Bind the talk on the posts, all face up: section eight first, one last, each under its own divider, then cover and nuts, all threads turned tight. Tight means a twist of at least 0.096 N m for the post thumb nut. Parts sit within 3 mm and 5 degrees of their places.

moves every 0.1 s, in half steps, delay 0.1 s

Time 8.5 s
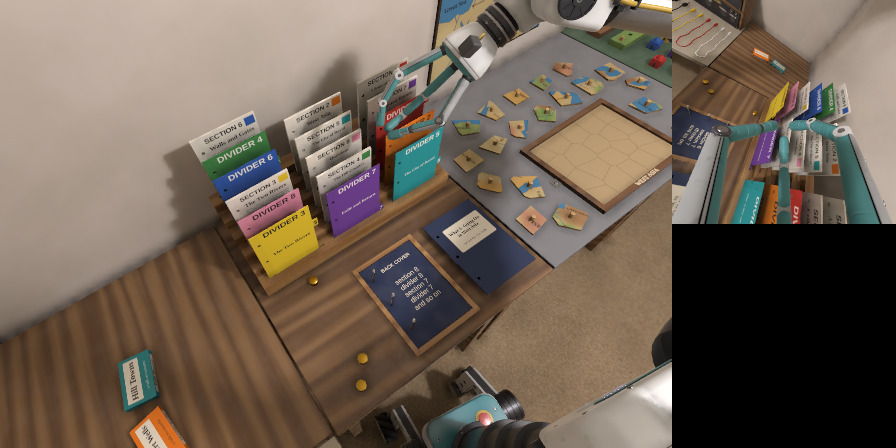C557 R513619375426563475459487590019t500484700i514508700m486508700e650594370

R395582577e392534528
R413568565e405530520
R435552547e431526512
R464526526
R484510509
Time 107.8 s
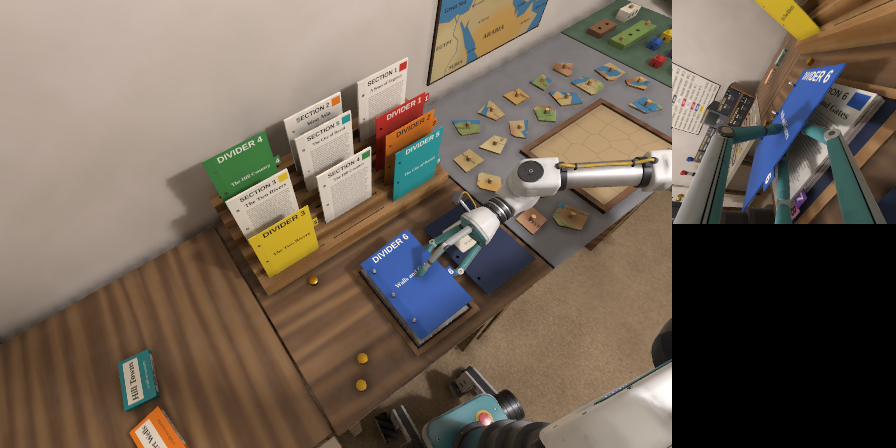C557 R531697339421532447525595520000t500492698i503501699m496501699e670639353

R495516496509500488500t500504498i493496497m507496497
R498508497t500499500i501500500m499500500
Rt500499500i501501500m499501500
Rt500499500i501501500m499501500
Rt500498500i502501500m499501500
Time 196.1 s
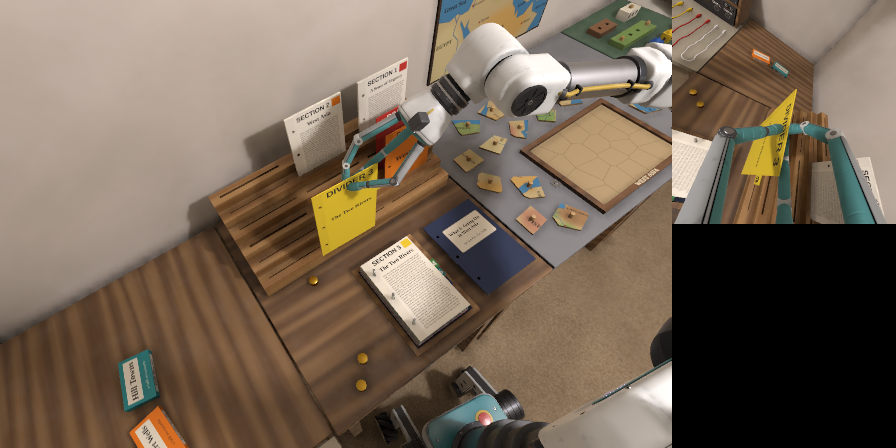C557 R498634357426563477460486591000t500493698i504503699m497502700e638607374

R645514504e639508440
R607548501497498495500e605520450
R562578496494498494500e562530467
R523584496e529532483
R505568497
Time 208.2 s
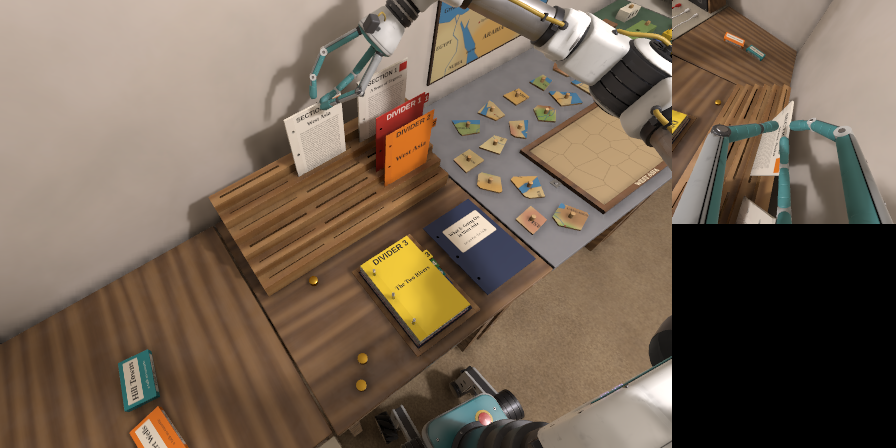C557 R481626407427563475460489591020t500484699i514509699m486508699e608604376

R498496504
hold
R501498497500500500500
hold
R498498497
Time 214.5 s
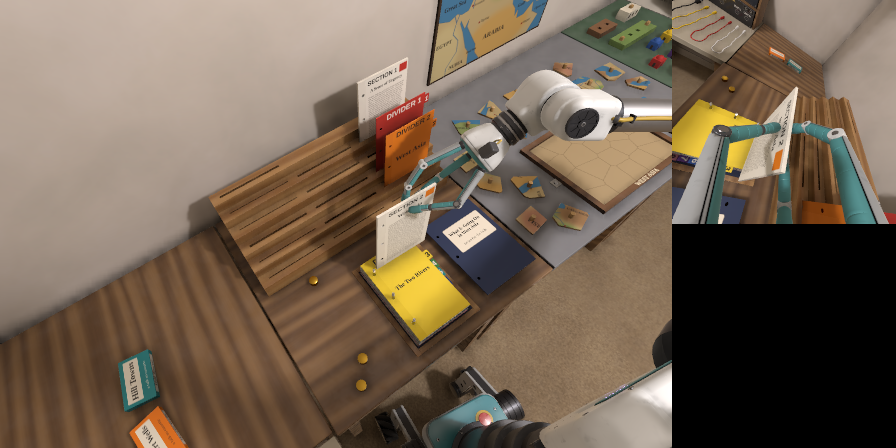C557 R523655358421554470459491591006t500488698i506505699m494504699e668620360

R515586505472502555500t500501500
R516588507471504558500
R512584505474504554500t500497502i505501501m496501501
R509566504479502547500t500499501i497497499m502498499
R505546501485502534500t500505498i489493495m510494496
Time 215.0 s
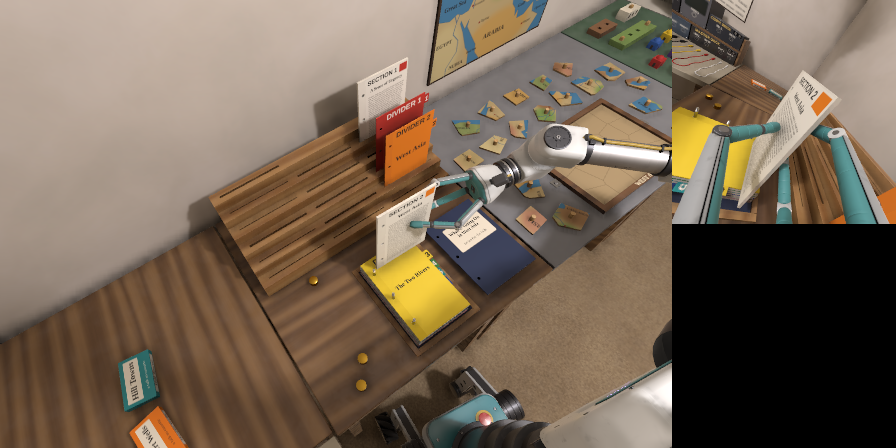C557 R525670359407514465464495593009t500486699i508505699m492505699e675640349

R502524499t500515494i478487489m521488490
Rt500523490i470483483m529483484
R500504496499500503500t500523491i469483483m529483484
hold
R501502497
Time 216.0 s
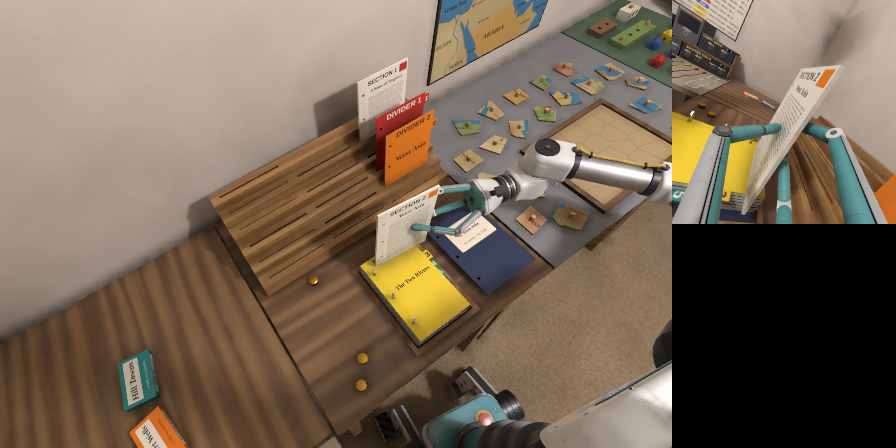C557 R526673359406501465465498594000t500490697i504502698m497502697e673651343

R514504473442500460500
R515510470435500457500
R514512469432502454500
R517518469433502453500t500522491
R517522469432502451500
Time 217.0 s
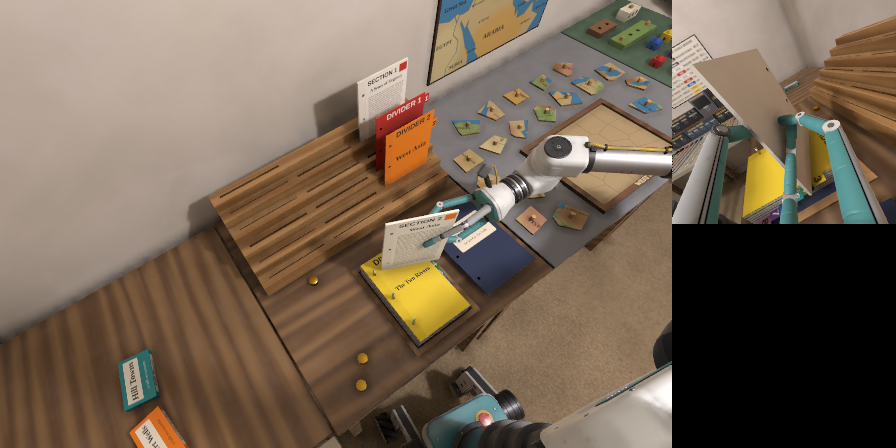C557 R533678348413522455495586551022t500486698i513487696m519502690e677636349

R498538457439498454500
R483538450451498464500
R474540455468498477500
R474542464
R481534476
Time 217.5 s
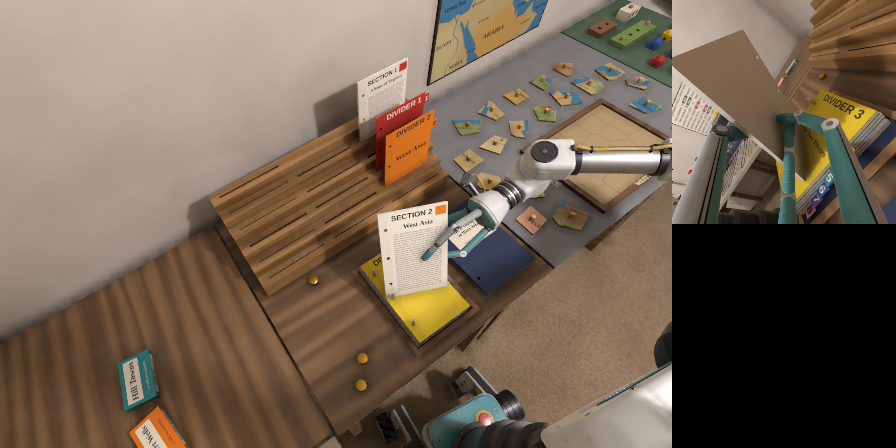C557 R532684342419525447518597517025t500485698i514484695m520498690e673635353

hold
hold
R492516482502498496500
hold
R493514483
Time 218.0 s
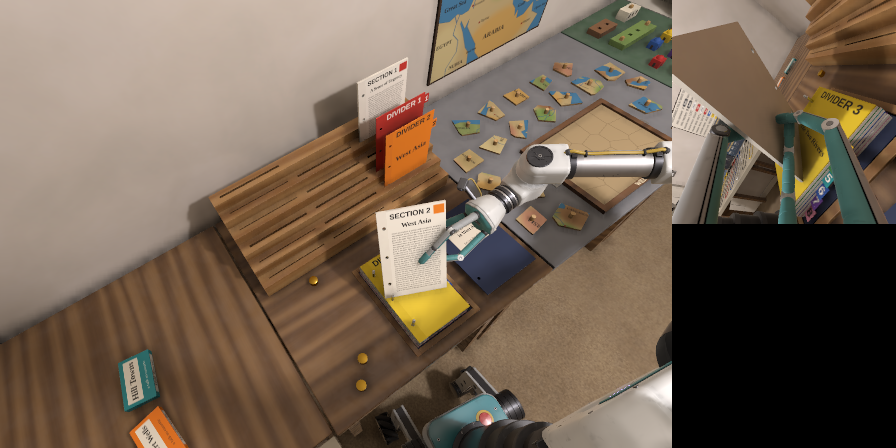C557 R531686341419524447519597515025t500484698i513484695m519498690e671637353

hold
hold
R494508485507498500500
R493502488514498504500
R494496490518498508500
R494492494521500509500
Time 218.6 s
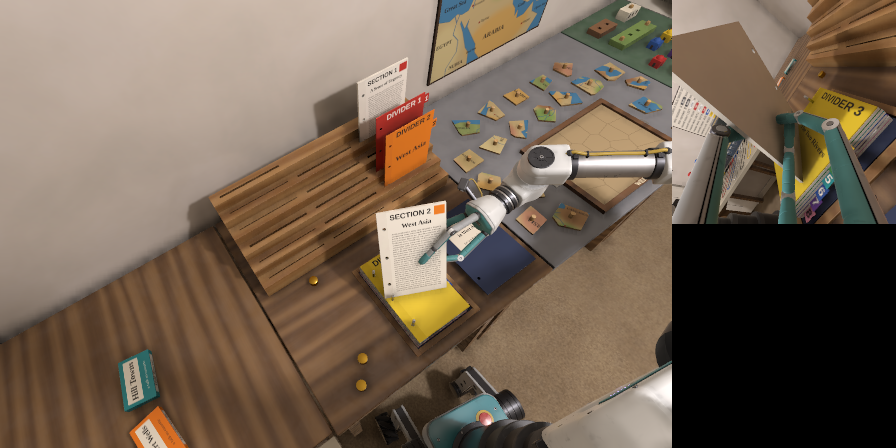C557 R531685341419525447518597517024t500485698i513484695m519498690e672636353

R496488498522500510500
R498486501521500509500
R498490501516500507500t500524490i461496484m506485492
hold
hold
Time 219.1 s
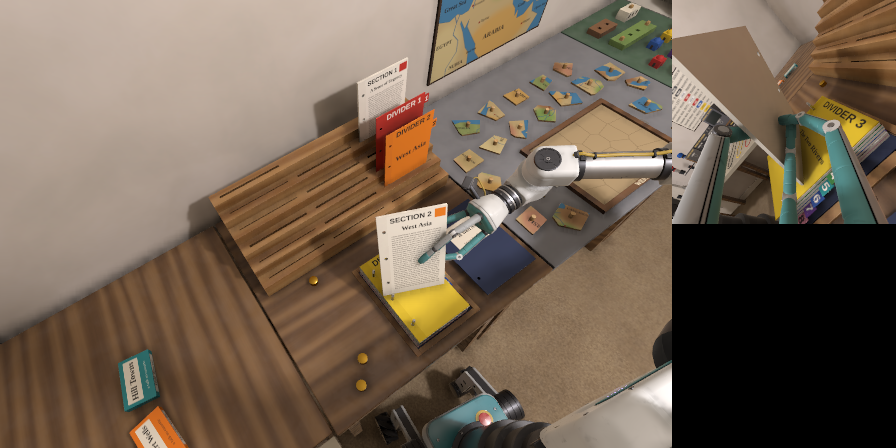C557 R531683341417526451512595529020t500487698i513488697m519501690e674635352

hold
hold
hold
R499492505505494501500
R497488515508488502500t500523491i461494483m506484491
R494486526515480505500
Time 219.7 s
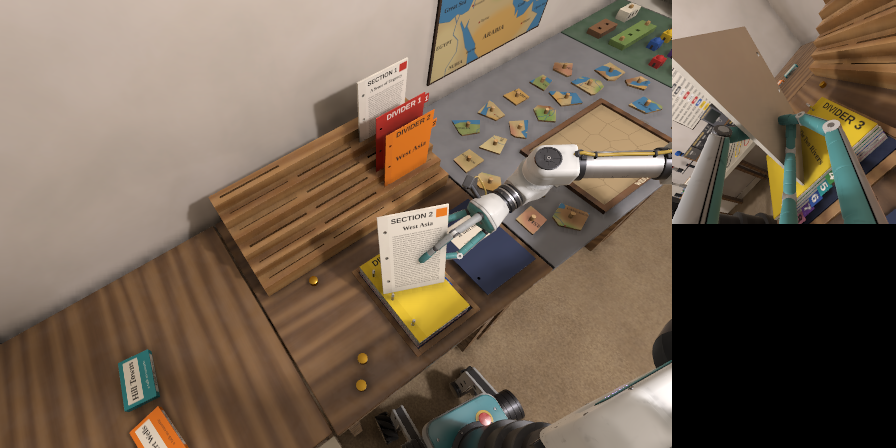C557 R531683341417526451512594531020t500487698i513488696m519501690e674635352

R492488535519474505500
R490490538523472508500e452504533
R489490541523470508500
R491490540523470508500
R492492537522472506500
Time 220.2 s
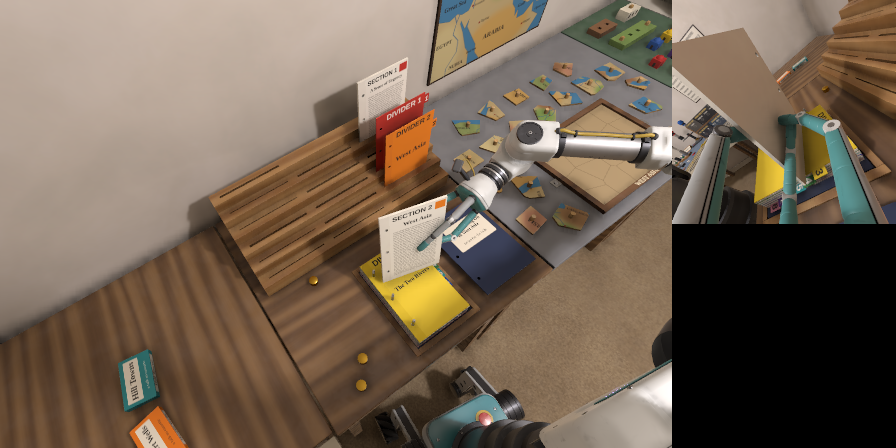C557 R530681349426531440499589546020t500488698i513488696m519501690e666636357

R494498529519476505500
R498502520515482505500
R499504510
hold
R500498500
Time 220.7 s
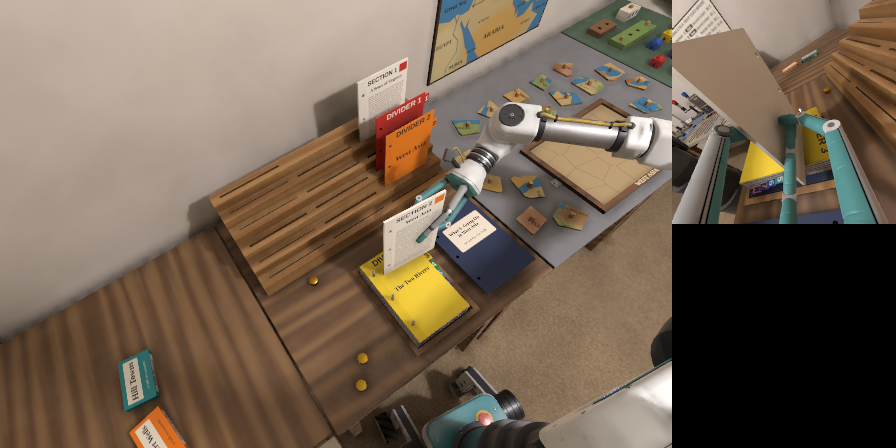C557 R530682354434535433489583554020t500488698i513488696m519501690e658637361

Rt500522491i461493483
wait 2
R499496498504500502500t500511496i480495493m503493496
R499492498508502507500t500501500i500500501m500501500
R499490498512504514500t500499500i500501500m499500500
R501488497517506518500t500499499i500501500m498500500
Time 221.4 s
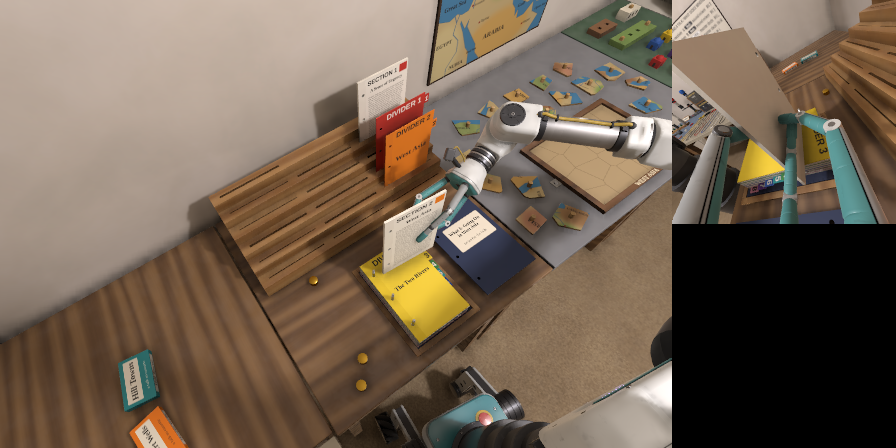C557 R530681354433535434487581557023t500486699i515488697m519503690e658637361

R501490497521506525500
R502490496526508529500m499499500
R503490494530508531500t500501500
R503490494532510535500t500498500i500501499m498500500
R503494494532510535500m498500500
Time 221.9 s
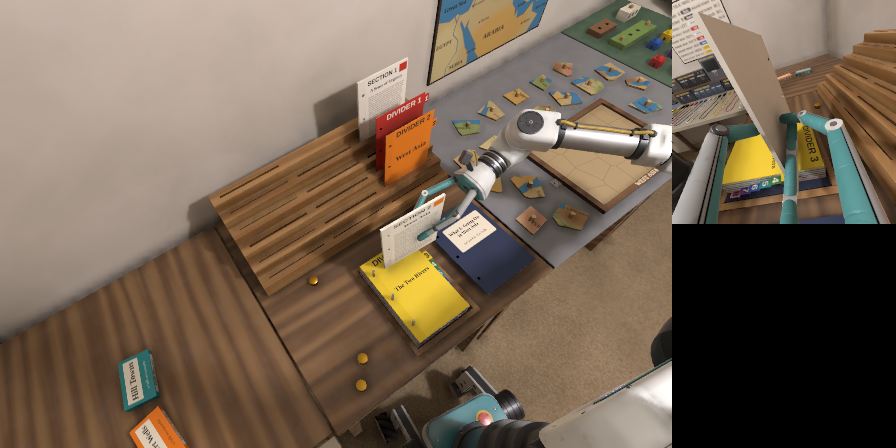C557 R530679355424532444477567570022t500485698i516489697m517503691e665638357

R503498494532510535500t500498500i500501499
R503500494532510535500
R503502494532510535500t500497500i503505501m493502502e531518466
R501502495533510537500t500495501i502512503m480505506
R501502495533510537500t500496501i500514503m476505507
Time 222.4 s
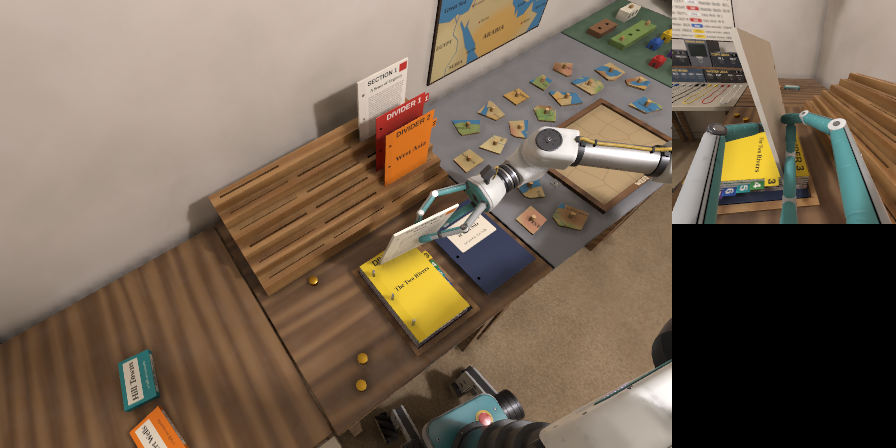C557 R530679355414524455469544584022t500481698i517491696m513504691e673641350

R501504495533510537500i498511502m480504506
R501504495532510535500i499506501m489502503
R500504493531508533500t500503499i494501499m502496500
R500502496527508531500t500509497i487495496m512491496
R500494496519510524500t500515495i482491492m515490493e507540461
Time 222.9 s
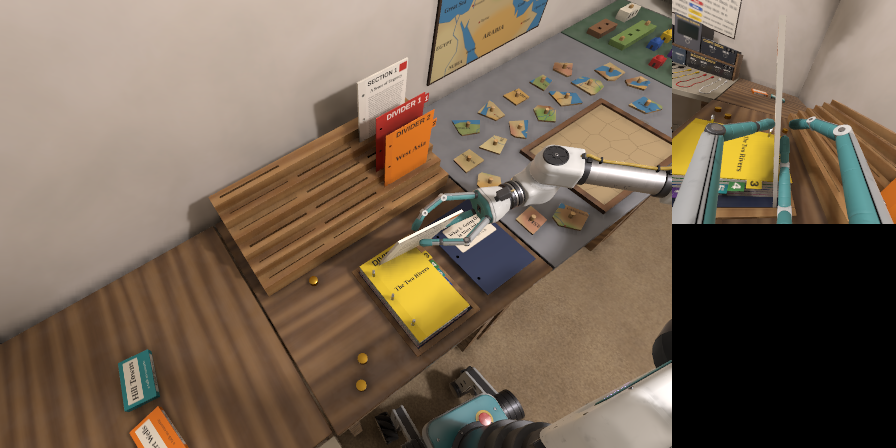C557 R530679355406509466467513594019t500479699i513506699m490507699e677648342

R501484497507510517500t500513496i485492493m515491493
R500474496501508509500t500513496i484492493m517490492e512518472
R498472497t500510497i485493494m516491493e509510483
R498478497t500511497m517491493
Ri485493494
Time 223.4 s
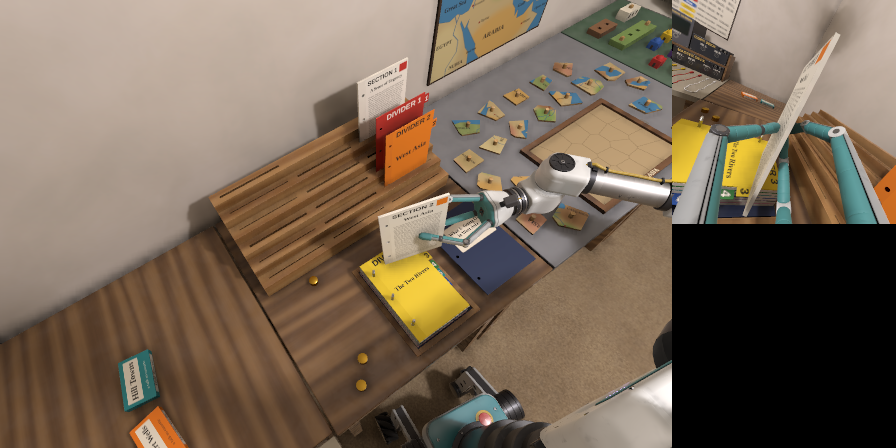C557 R530675355404501471472505596001t500488696i505501695m497501696e679653336

Rt500509498i487495496m514493495
Rt500505499i491497498m510495497
Rt500502500i495499499m506497498
Rt500500501i498500499m503498499
Rt500499501i500501500m501500500
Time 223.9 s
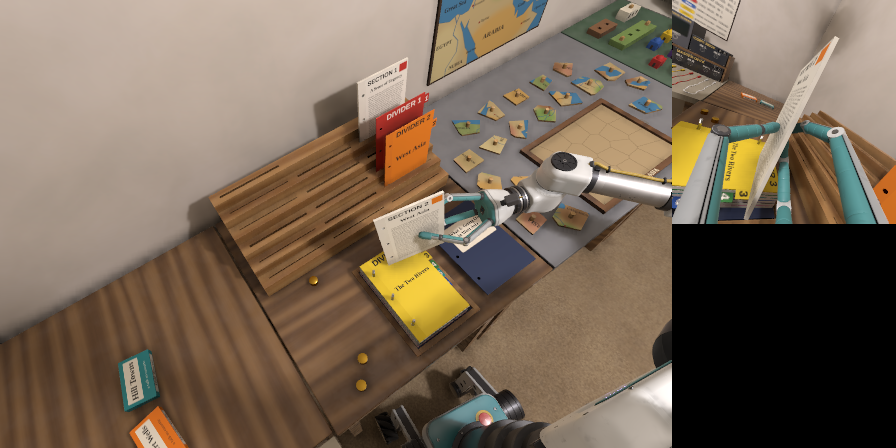C557 R530674355404501471472505596003t500487698i505502697m496502697e679653336

hold
R499498498i500501501m501500501
Rt500499500i500502501m500500501
Ri501501501
Rt500501500i498499500m502499499
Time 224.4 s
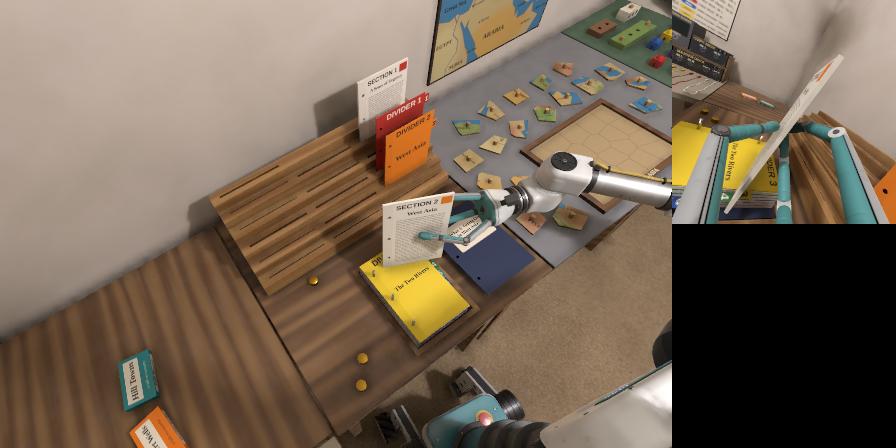C557 R530674355404501471472505596006t500485698i507504698m495503699e679653336

Rt500506499i493496498m508496497
Rt500499501i500500501m500500501
Rt500497501i497499501m498501501
hold
Rt500499500i499500500m501500500
Rt500506499i494497497m508496497
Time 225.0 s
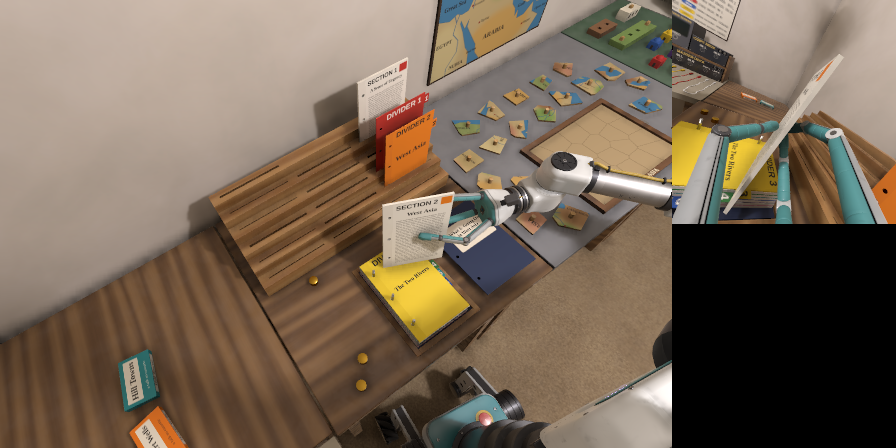C557 R530674355404501471472505596007t500484699i505503700m494503700e679653336

Rt500502500i497498500m502499500
Rm503499500
Rt500503498i493497497m507497497
Rt500509497i487493493m514493494
Rt500513495i482490490m518491491
Rt500512496i483491492
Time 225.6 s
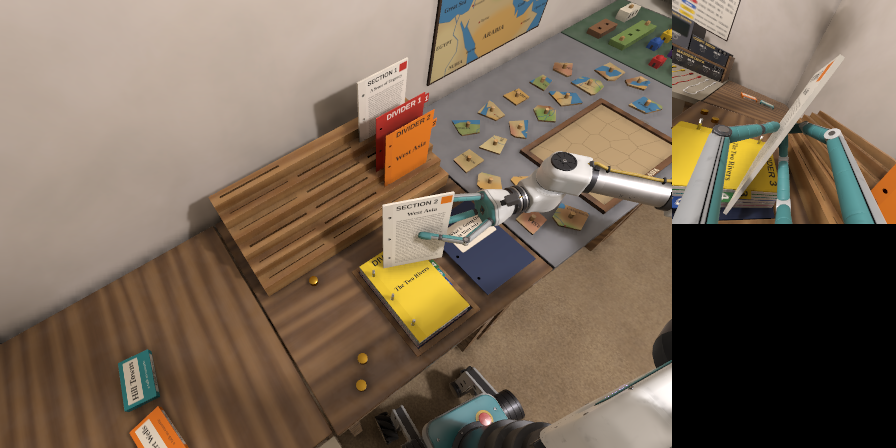C557 R530674355404501471472505596002t500487698i504502699m495501699e679653336

R497494499500496500500i483491492
R494490501503490501500
R489490504504480502500
R483492507505470501500
R480494509505462501500
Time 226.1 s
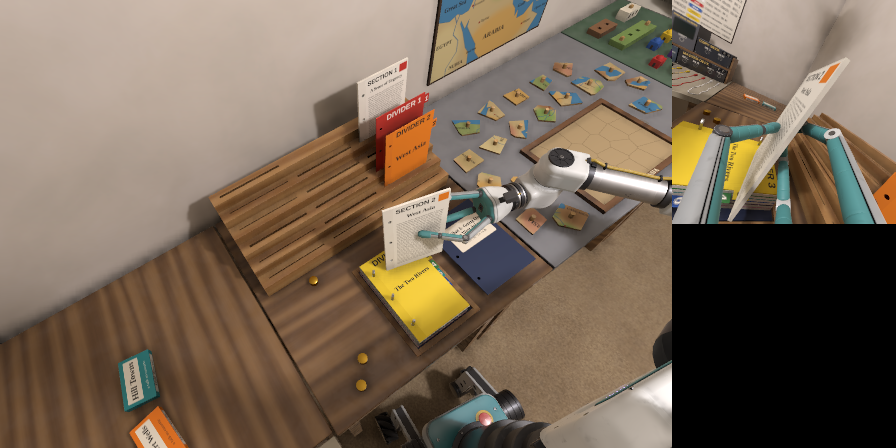C557 R529673355406501467467504594001t500488698i504502699m496501699e677654337

R477496511506460503500
R476496510506460503500
R476496510506460503500
R479498508505466501500
R482502506503472501500t500510497i485492493m516492493
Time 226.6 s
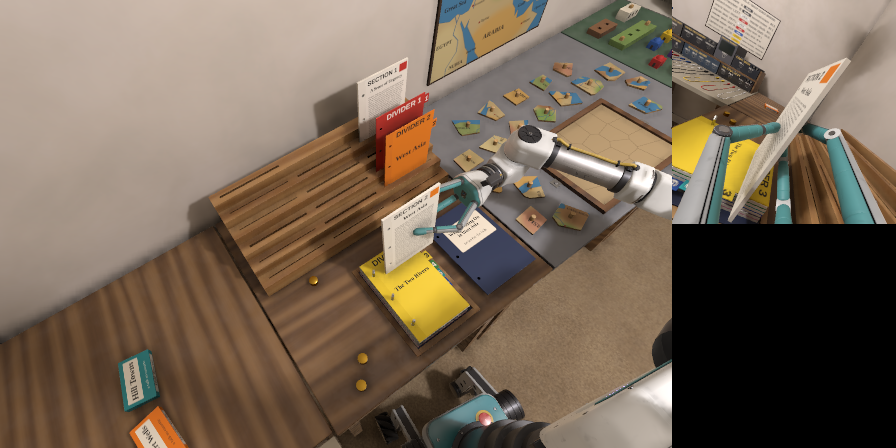C557 R526673356418501442442499582001t500488698i504502699m496501699e660660347

R488504500502482499500t500504499i493496497m507496497
Rt500499500i501500500m499500500
Rt500499500i501501500m499501500
R499498498t500499500i501501500m499501500
Rt500498500i501501500m499501500
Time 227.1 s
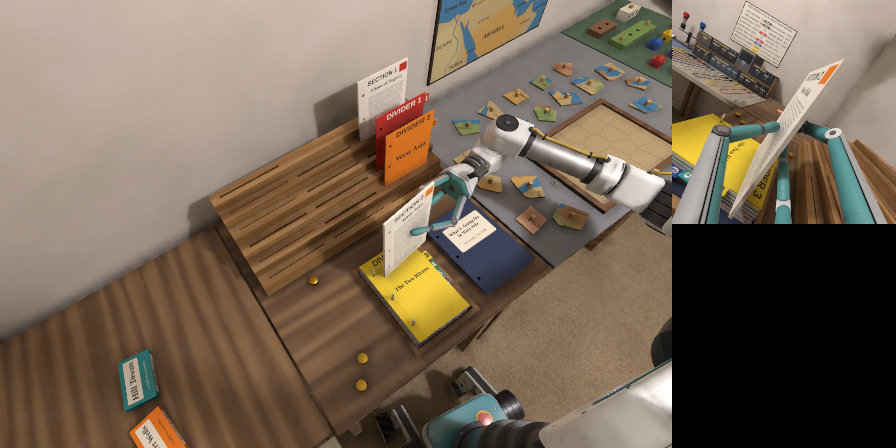C557 R524674356427502432432498573005t500486698i505503700m494502699e651661351

Rt500496500i503501500m497501500
Rt500490501i513507500m488507500
Rt500489501i514508500m487508500
Rt500494501i510506500
Rt500499500m496503500
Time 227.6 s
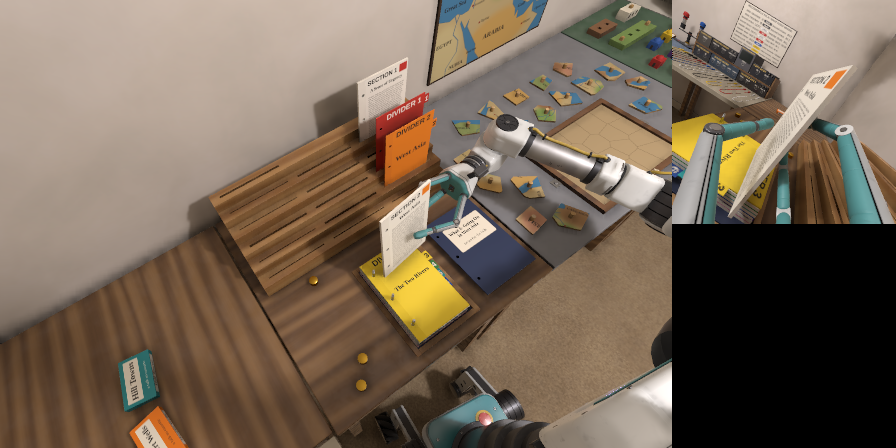C557 R524674356427502432432498573032t500474699i518510700m482510699e651661351

Rt500502500
Rt500502500
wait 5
R502498496498506501500t500504500i496498500m504498500
R507498496497514499500t500509500i495498500m505498500
R514498496496526498500t500505500i495497500e561490474
R519498496495532496500t500505500i495497500m504498500e576486468
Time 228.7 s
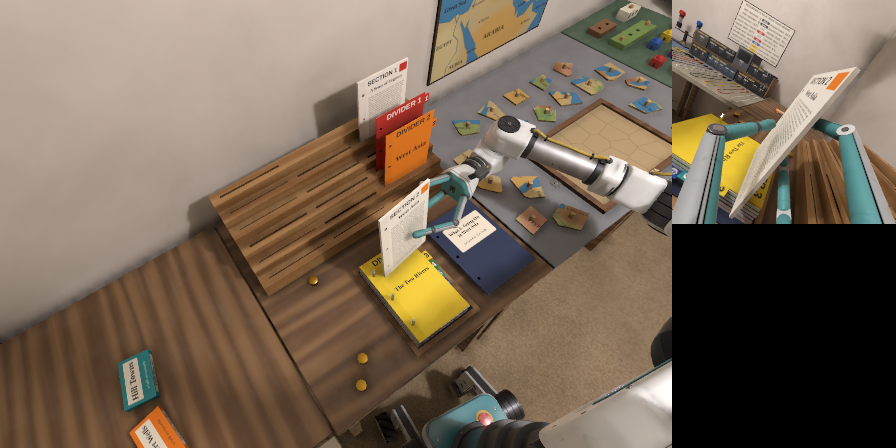C557 R524674356425501434434499575026t500481699i517510700m483510700e652661350

R518500494494532497500t500503500m504497500e573484467
R515500494495526499500t500507498i492495497m508495497e558488469
R510498497497516499500t500516494i481489492m519489492e535492480
R503498498t500499501i501500501m500500501
Rt500496502m494502503
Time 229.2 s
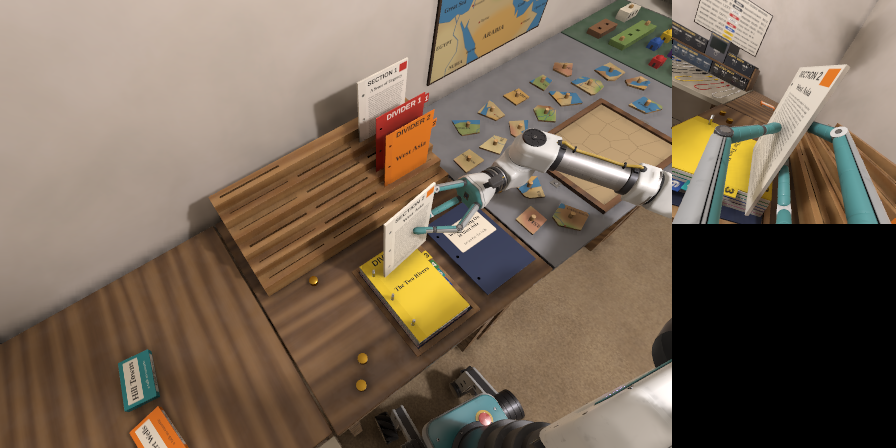C557 R527674357413501450450503587004t500490698i506504697m494505697e666658344

Rt500496502m496501503
Rt500498500i502501500m503498500
Rm505498500
Rm505497500
Rm504498500
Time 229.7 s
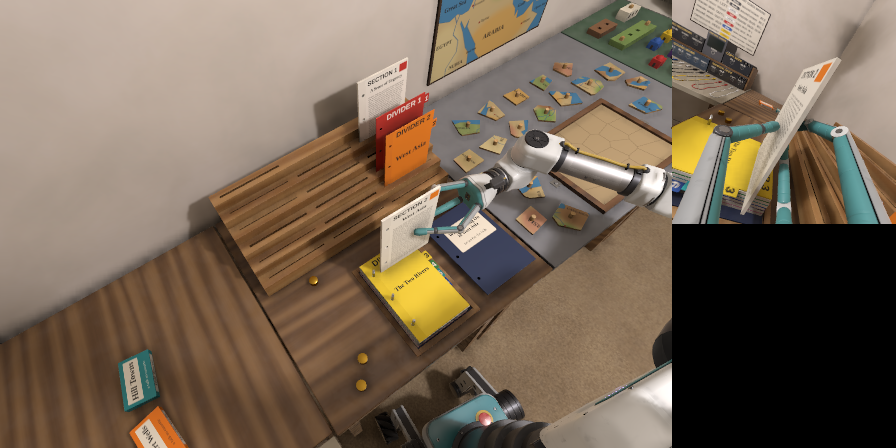C557 R527674357413501451451503587012t500486700i511506699m492505699e666658344

Rt500501500m501499500
Rt500511496i487493495m512493494
Rt500521492i475486488m524486487
Rt500526488i469482483m531481481
Rt500524490i472484485
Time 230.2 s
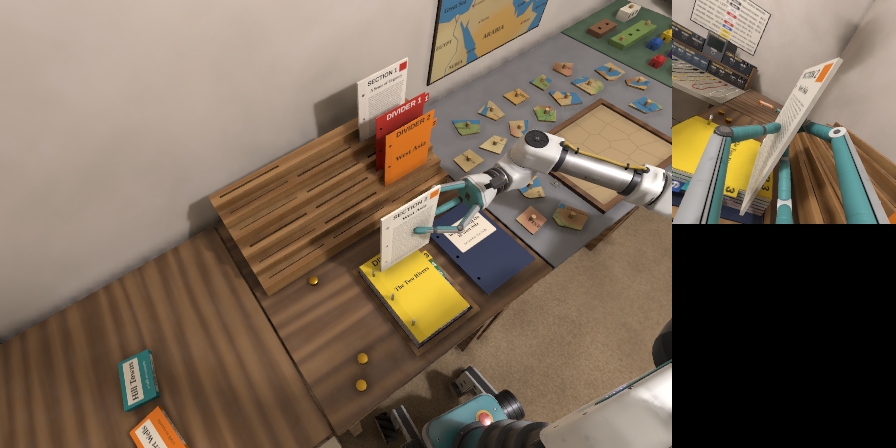C557 R527674357413501451451503587002t500489698i507504697m498503698e666658344

hold
hold
hold
hold
R499490494493500495500
R498484489483500487500
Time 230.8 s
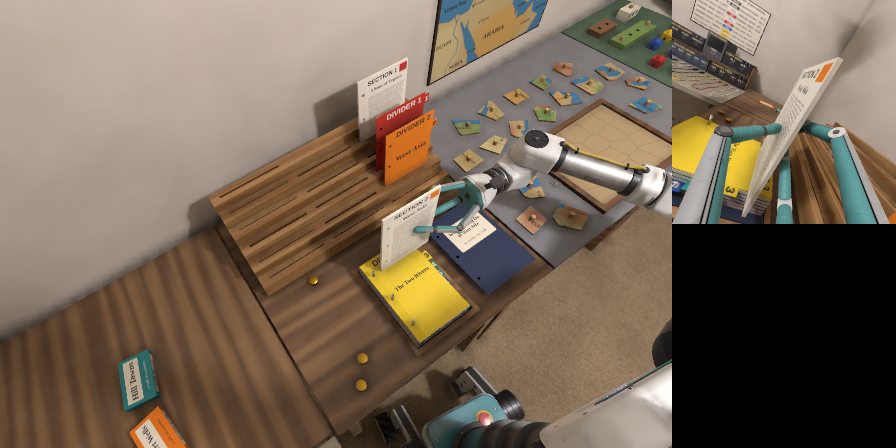C557 R527674357413501451451503587000t500491697i505503697m498503698e666658344

R503488482468502472500
R509500476452504461500
R515510470440506452500
R517514469434508446500
R518516467433508444500
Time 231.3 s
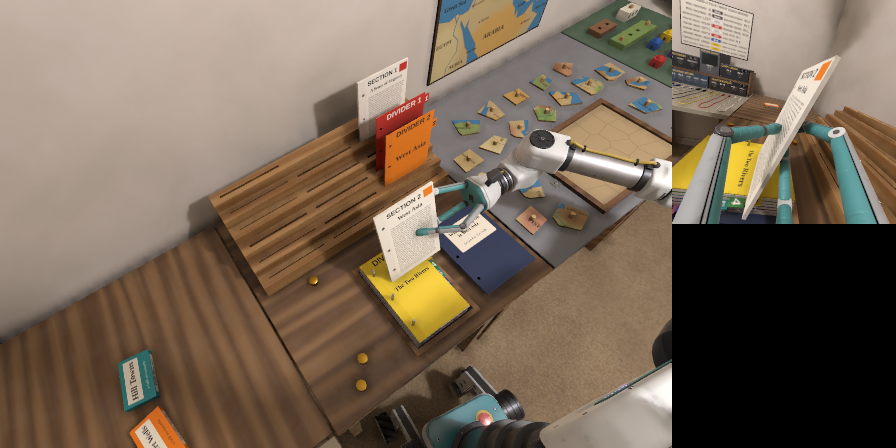C557 R528674354413506452456533583000t500491697i505503697m498503698e670653345

R516518468432510442500e526446513
R516520468432510442500e520450514
R517522469432508442500e513454515
R517522469433508444500
R514522469433508444500
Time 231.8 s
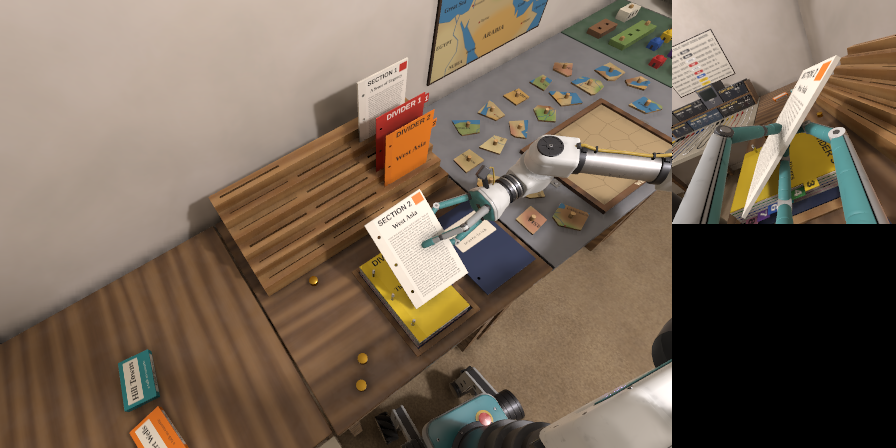C557 R532679348415518451485581556000t500491697i505503697m498503698e675642348

R501522465440508449500
R487522461450506457500
R477526465467504471500
R477526472
R483518482
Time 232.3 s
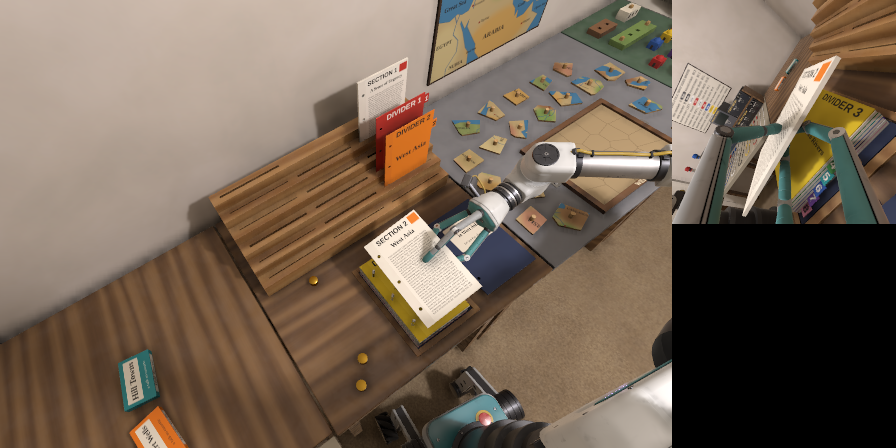C557 R533684342419525447516596521000t500491697i505503697m498503698e673639351

hold
hold
hold
R499498498
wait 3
R498506497496500500500
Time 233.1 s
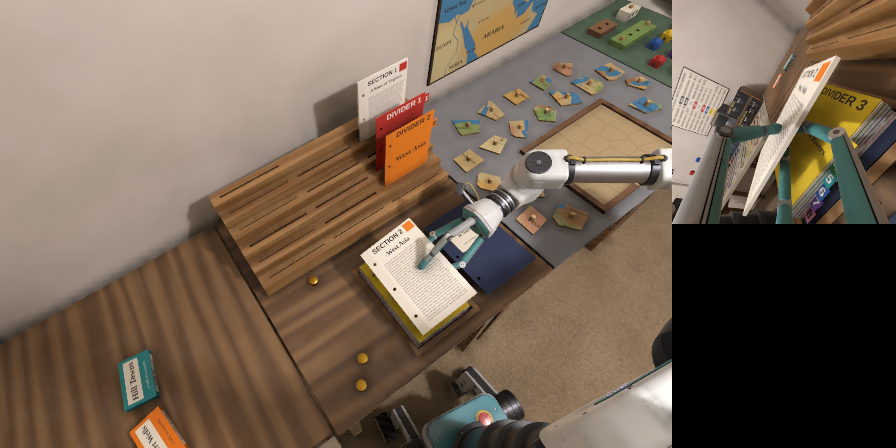C557 R531688339420526446520597517000t500491697i505503697m498503698e671640352

R498512497489502502500
R497518495485502502500
R497518495485502502500
R497516495490500499500
R497512495
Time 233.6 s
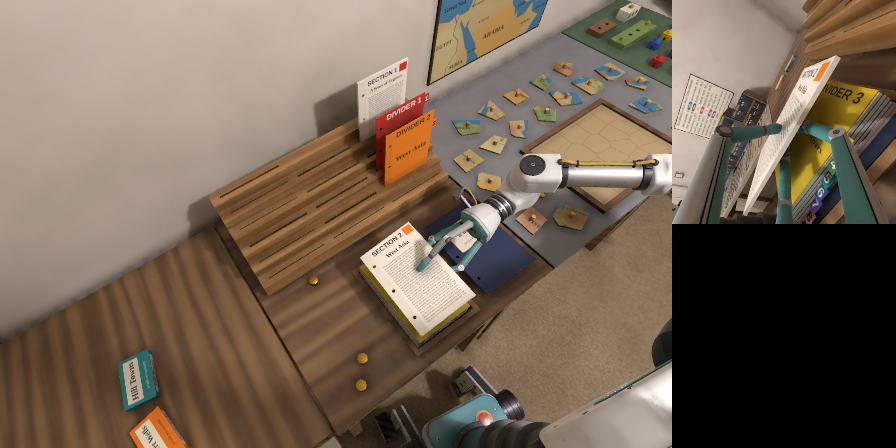C557 R530690339419521445519598509000t500491697i505503697m498503698e670643351

R495510496
R497510495
R498512497
R498512497
R499514498
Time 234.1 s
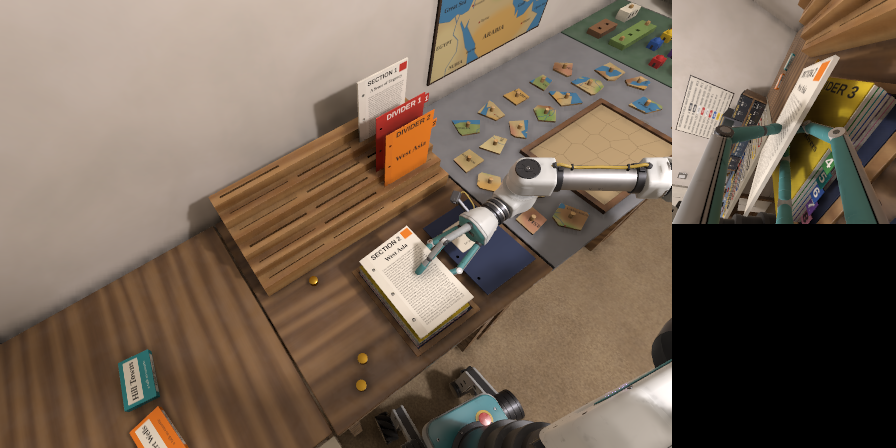C557 R530693338420521444520598508000t500491697i505503697m498503698e669645351

R499514498
hold
hold
hold
hold
R498498497501500497500
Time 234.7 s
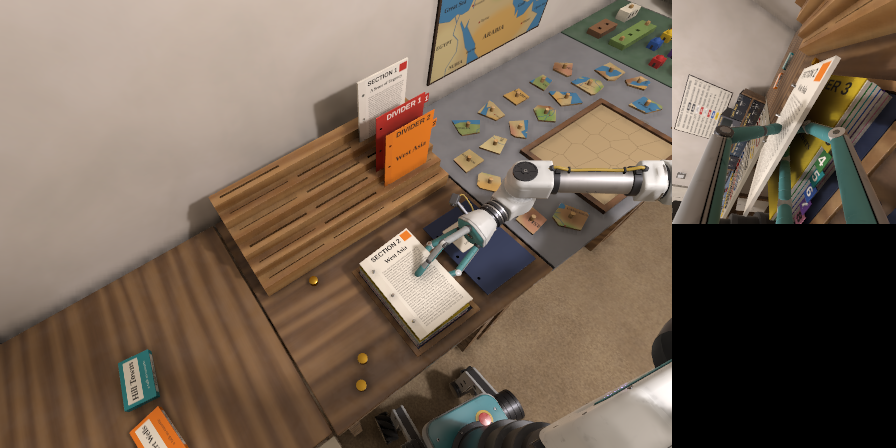C557 R530696338420521444520598508000t500491697i505503697m498503698e668646351

R498498497503500494500
R498496497505500493500
R498496497507502492500t500517493i479488489m523485487
Rt500506498i493496497m508495496
Rt500499500i501500500m499500500
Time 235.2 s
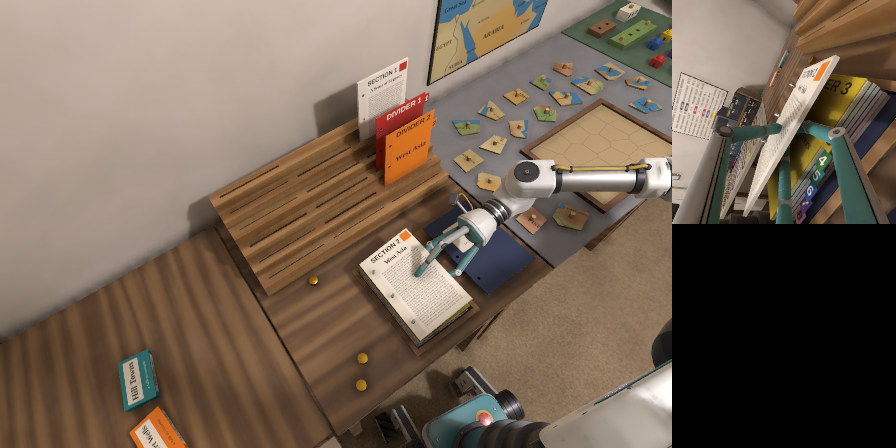C557 R530696338420526445524596510000t500491697i506503697m498503698e669645351

R499498498t500499500i501500500m499500500
Rt500499500i501500500m499500500
hold
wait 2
R509496504505500493500t500498500i501500500m498500500e506478506
R522496510513498486500m497500499
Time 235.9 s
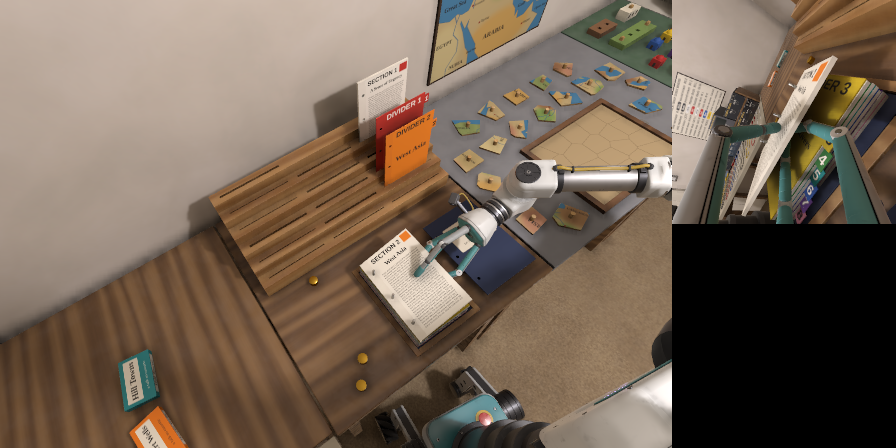C557 R530696338420527446525596511006t500488698i508505697m496505699e669644352

R536494518519498477500
R546496524523498473500t500501499i501500499
R550494526527500471500t500503500
R552492530527500471500
R553484532522500478500
